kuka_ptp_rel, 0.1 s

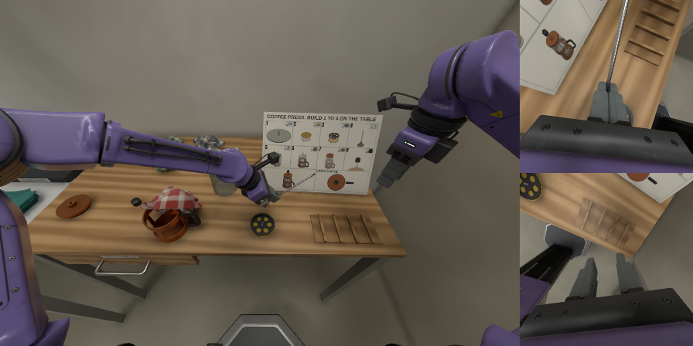R joints 125 67 90 111 0 -153 -102, 401 -293 1121, 0 0 -100, 57 -82 0, 33. L joints 140 15 42 111 -15 -24 147, 470 -46 955, 17 -57 -81, -97 -23 -4, 5. Torso joints 683. Base. Head 0 45. Camera 131 0 1402, 71 0 -71, 0 -100 0

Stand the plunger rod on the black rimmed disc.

R: PTP_REL {A1 0.00, A2 -0.08, A3 -0.01, A4 -0.03, A5 -0.01, A6 0.02, A7 0.03}
L: PTP_REL {A1 -0.07, A2 2.80, A3 -0.21, A4 2.67, A5 -0.89, A6 3.70, A7 -1.59}
L: GRIP(0.0)
